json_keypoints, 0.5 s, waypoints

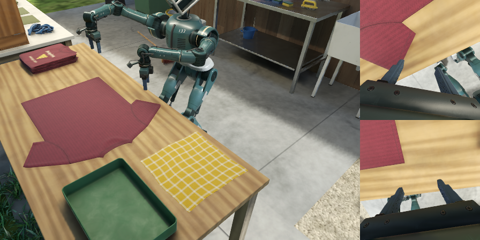R 520 -350 169, 0 0 -100, -9 -100 0, 80. L 531 135 95, 0 0 -100, -79 -61 0, 75. Base. Camera 1451 1177 926, -60 -51 -62, -65 76 0
{"right": {"points": [520.0, -350.4, 289.5, 524.8, -300.3, 169.5, 515.4, -400.3, 169.4]}, "left": {"points": [531.1, 134.3, 215.4, 493.4, 105.9, 95.4, 568.3, 163.5, 95.4]}, "base": [0.0, 0.0, 0.000]}

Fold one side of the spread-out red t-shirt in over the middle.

{"right": {"points": [561.3, -351.7, 291.7, 567.9, -307.5, 171.5, 555.5, -397.1, 171.9]}, "left": {"points": [547.0, 175.1, 208.1, 507.2, 162.9, 88.2, 585.8, 187.9, 88.0]}, "base": [0.0, 0.1, 0.000]}
